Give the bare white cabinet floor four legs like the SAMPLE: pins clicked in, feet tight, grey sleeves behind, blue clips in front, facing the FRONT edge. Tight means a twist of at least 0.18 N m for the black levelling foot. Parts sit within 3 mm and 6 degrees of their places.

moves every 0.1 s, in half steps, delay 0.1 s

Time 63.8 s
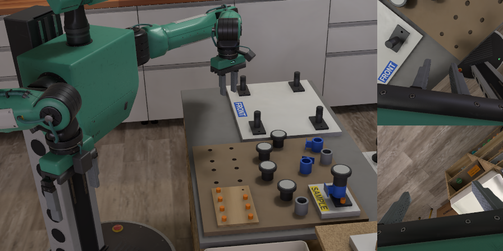C529 R434657456499600500546500589110e343613473 L524681627500600501417500444034e531647717

L478520396
L478526399
L478528399
L480534400
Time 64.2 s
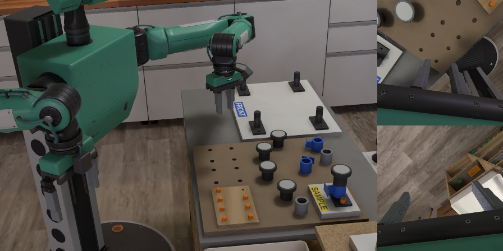C529 R434657456499600500546500589110e343613473 L520685603500600501417500444034e541647692

L479538402
L479544406e507516401
L482550410
L483560415
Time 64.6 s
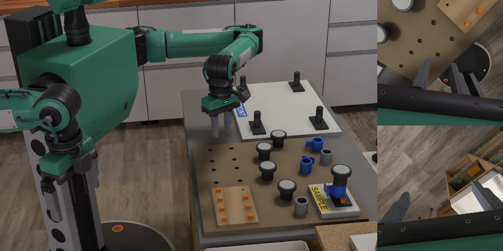C529 R434657456499600500546500589110e343613473 L515694581500600501417500445034e544651669

L485570423
L488574439
L492574457
L495562476
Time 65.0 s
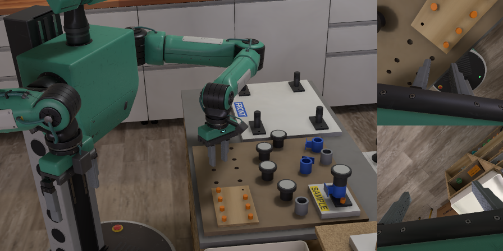C529 R434657456500600500546500589110e343613473 L512708564500600501417500444034e543658651

L499546490
L499522497
L499506502
hold
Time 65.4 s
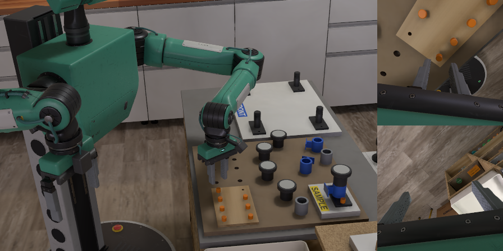C529 R434657456500600500546500589110e343613473 L512719560500600500417500445034e542664648

hold
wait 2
L502498505
L501498507
hold
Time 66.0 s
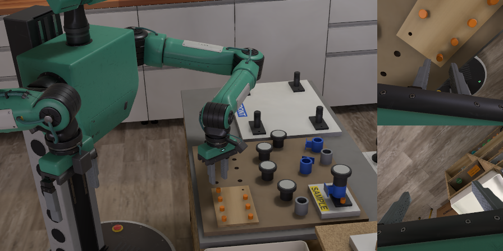C529 R434657456500600500546500589110e343613473 L512719560500600500417500444034e542664648

hold
hold
L499512502
L497528501
L497534501
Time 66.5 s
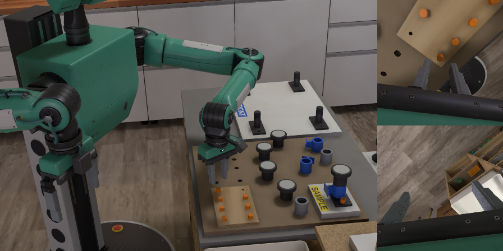C529 R434657456500600500546500589110e343613473 L512720560500600500417500445034e542664649

L499534502
L501528503
L501520503
L499508502
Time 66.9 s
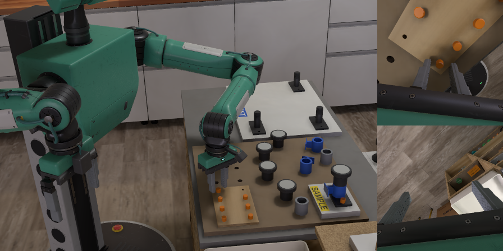C529 R434657456500600500546500589110e343613473 L512727560500600500417500445034e541668649

hold
hold
hold
L499498502500500500467
hold
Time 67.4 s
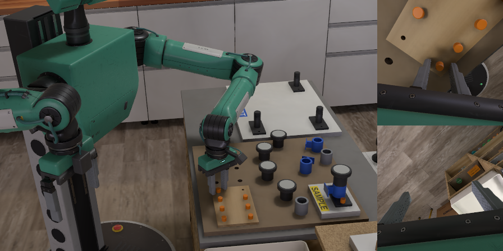C529 R434657456500600500546500589110e343613473 L512729560500600500417500445034e541669649

hold
hold
L499488502
L501466503
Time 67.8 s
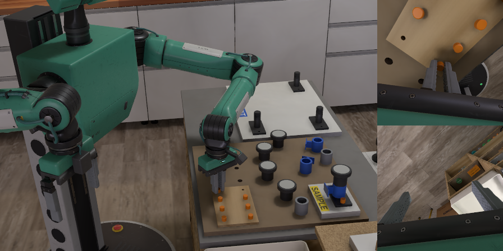C529 R434657456500600500546500589110e343613473 L512729560500600500417500445013e541669648

L504454521
L511456554
L515468584
L520478600
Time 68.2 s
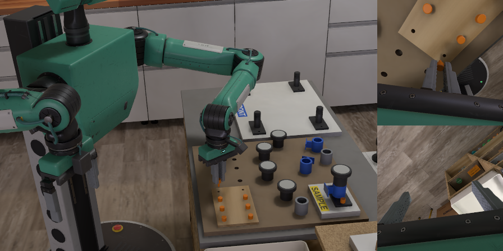C529 R434657456500600500546500589110e343613473 L513721565501600500417501445013e542665654

L522484604
L522488604e498482606
L521490606
L521490606
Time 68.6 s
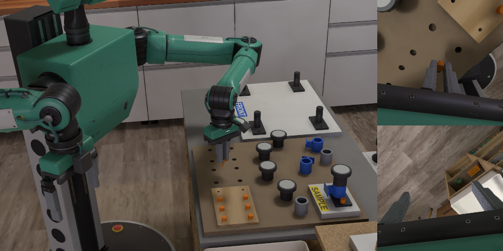C529 R434657456500600500546500589110e343613473 L518717587500600500417500445013e543662677

L521492606
L521494606
L521496606
L522496604500500500500
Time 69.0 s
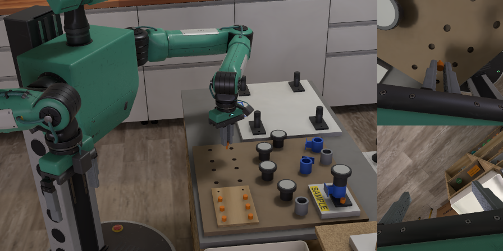C529 R434657456500600500546500589110e343613473 L522716610500600500417500445013e537659702

L524496605
L522496604e437476600
L521498606
L522498604
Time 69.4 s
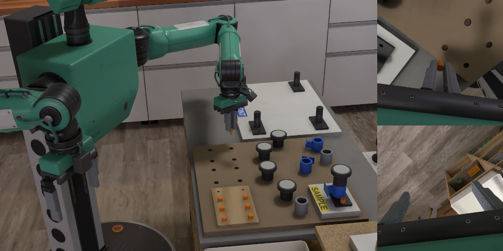C529 R434657456500600500546500589110e343613473 L527715633500600500417500445013e525656726

L521498606
L522498604
L522500604
L522500604
